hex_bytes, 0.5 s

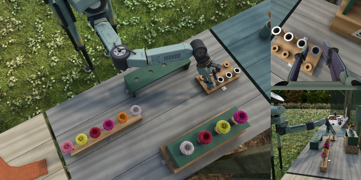R 362 1089 469, 47 82 -32, -57 0 -82, 44. Base. Camera 1212, -5 93 36, 100 5 0

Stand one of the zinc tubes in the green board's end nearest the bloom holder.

77780F8D8800800800A2A800800800
